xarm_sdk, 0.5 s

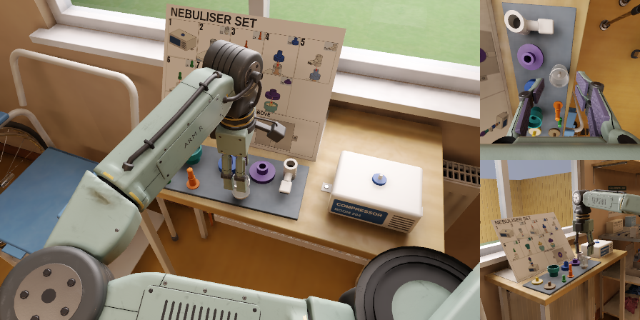R 606 -67 97, 0 0 -100, -62 78 0, 56. Camera 251 179 647, 53 -37 -77, -61 -79 -4
arm.set_servo_cartesian([606.5, -66.8, 97.2, 179.9, 0.1, -141.6])
arm.set_gripper_position(398)

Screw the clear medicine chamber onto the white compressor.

arm.set_servo_cartesian([606.5, -67.6, 89.6, 180.0, 0.3, -141.7])
